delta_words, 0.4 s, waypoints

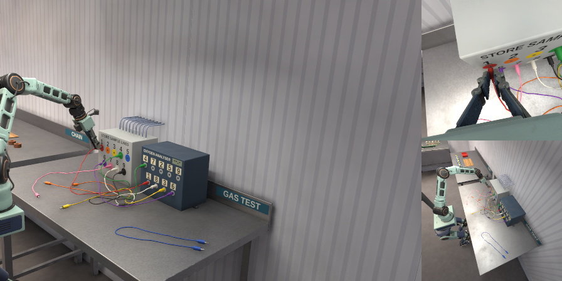R -561 572 1974, 33 87 37, 76 -1 -65, 12. Base. Camera 741, 2 24 97, 100 -8 0

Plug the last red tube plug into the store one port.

R right 19 away 21 tipaway 1 close 12 B499500500
